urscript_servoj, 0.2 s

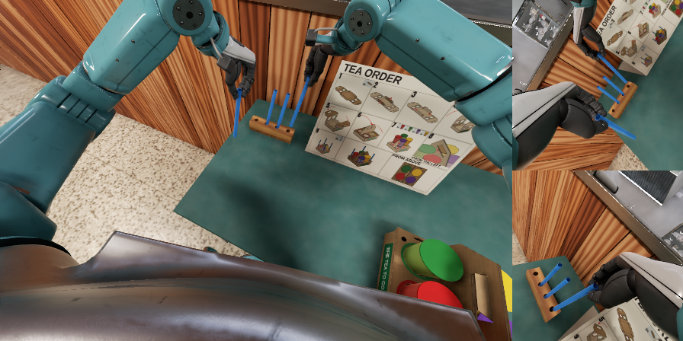R joints 93 20 -72 81 55 -74 51, 637 -48 246, 3 10 -99, 98 17 4, 3, tips 15 38 124, 24 58 125, 6 53 123. L joints 79 33 -51 112 56 -97 29, 525 134 258, 3 14 -99, -87 50 5, 5, tips 15 -37 124, 24 -57 125, 6 -56 125. Torso joints 274. Base. Camera 147 13 532, 50 10 -86, 20 -98 0
servoj([1.6192, 0.3466, -1.2645, 1.4095, 0.9591, -1.2997, 0.8914]) # right
rq_move(248) # right
set_thumb([0.015, 0.038, 0.124]) # right
set_index([0.024, 0.058, 0.125]) # right
set_middle([0.006, 0.053, 0.123]) # right
servoj([1.3701, 0.5814, -0.8896, 1.9484, 0.9749, -1.6924, 0.5005]) # left
rq_move(241) # left
set_thumb([0.015, -0.037, 0.124]) # left
set_index([0.024, -0.057, 0.125]) # left
set_middle([0.006, -0.056, 0.125]) # left
set_torso([0.274])
set_base([0.000, 0.000, 0.0000])

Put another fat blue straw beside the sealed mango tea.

rq_move(255) # right
set_thumb([0.017, 0.043, 0.123]) # right
set_index([0.023, 0.052, 0.123]) # right
rq_move(255) # left
set_thumb([0.015, -0.039, 0.123]) # left
set_index([0.024, -0.055, 0.125]) # left
set_middle([0.007, -0.055, 0.125]) # left
set_base([0.000, 0.000, -0.0001])
